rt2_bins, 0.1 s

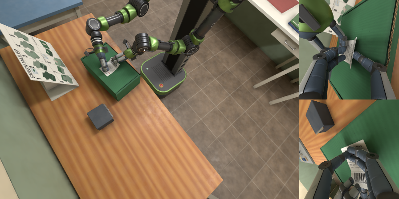R 677 11 148, 17 52 -84, -27 -80 -54, 0, tips 0 -5 145, 12 4 146, -12 4 146. L 599 8 165, 78 -32 -54, -62 -19 -77, 16, tips 0 17 145, 12 -16 147, -12 -15 147. Base. Camera 808 483 934, -28 -19 -94, -79 60 12

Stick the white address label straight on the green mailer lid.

0 127 132 126 128 128 128 255 128 128 128 128 128 128 128 128 128 128 128 128 128 128 128 223 128 128 129 128 128 128 128 128 128 128 128 128
